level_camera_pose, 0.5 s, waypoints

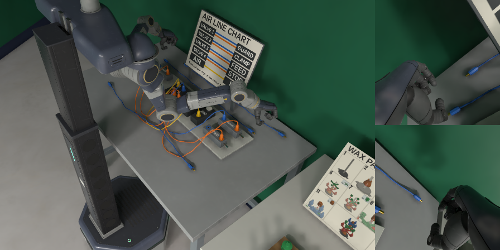R 359 1006 1049, 28 92 -26, 86 -12 50, 15, tips 17 26 106, 17 68 107, 6 43 74, -10 40 66, -21 39 60. L -89 1025 1677, 6 99 10, -81 11 -58, 15, tips 17 -26 106, 17 -68 108, 7 -44 74, -10 -40 66, -22 -39 60. Base. Camera 1980, 1 70 72, 100 -1 0
R590752512528592474586488550015t500500500i500500500m500500500r500500500l500500500 L478756669506599510419511442015t500500500i500500500m500500500r500500500l500500500 B500500500

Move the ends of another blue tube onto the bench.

R611762522523590462583502555015m500500499l500500499 L497766671500600499419500441015
